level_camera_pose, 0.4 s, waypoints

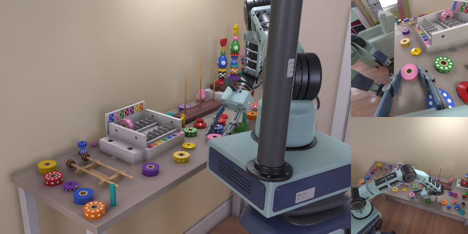R 149 562 1293, -50 62 -60, -77 0 64, 52. Base. Camera 591, 0 36 93, 100 -1 0
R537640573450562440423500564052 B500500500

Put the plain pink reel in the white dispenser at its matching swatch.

R530622572474591468423501564046
